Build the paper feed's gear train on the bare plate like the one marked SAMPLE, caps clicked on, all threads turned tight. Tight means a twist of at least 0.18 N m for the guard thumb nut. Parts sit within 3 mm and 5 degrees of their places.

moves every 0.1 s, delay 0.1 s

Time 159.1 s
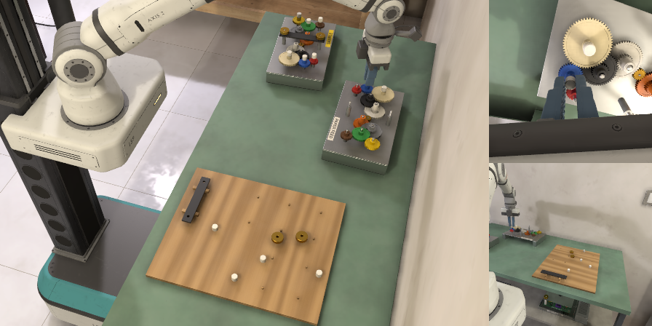C550 R583743522500600500505500400012e497650508

hold
hold
R500501500500500500510
R500501500500500500506
hold
hold
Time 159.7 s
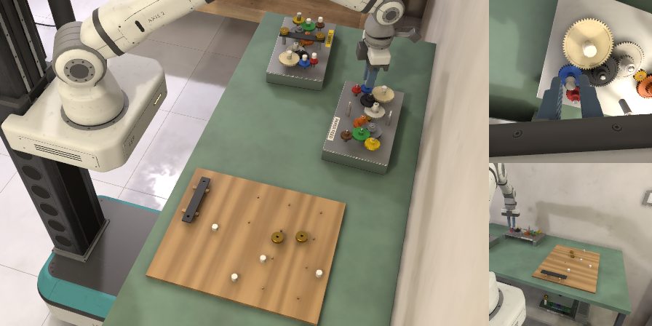C550 R583744522500600500505500400022e497651508

R500496500
R500491500
R500489500
R499493500
hold
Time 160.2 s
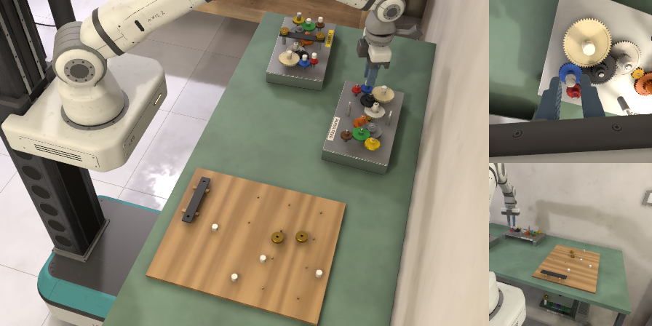C550 R583741522500600500505500400018e497650508

R500500500
R500499500500500500482
hold
hold
R500500500
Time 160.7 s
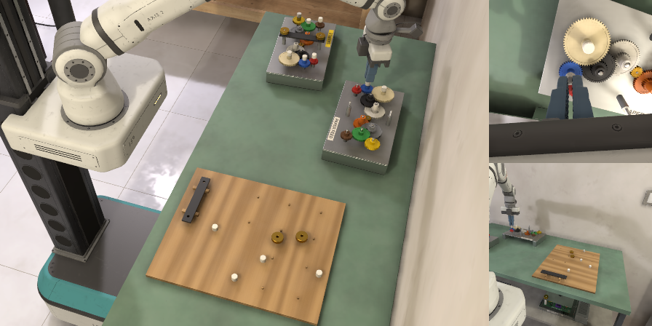C550 R583741522500600500505500400000e497649508

hold
hold
R500504500
R500508500
R500512500
R500512500
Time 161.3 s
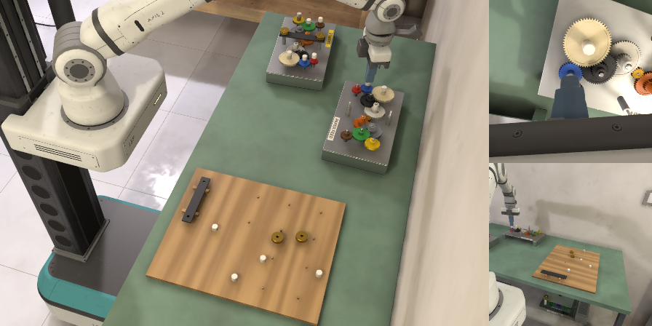C550 R583742522500600500505500400000e497650508

R499518500
R499522500
R500522500
hold
hold
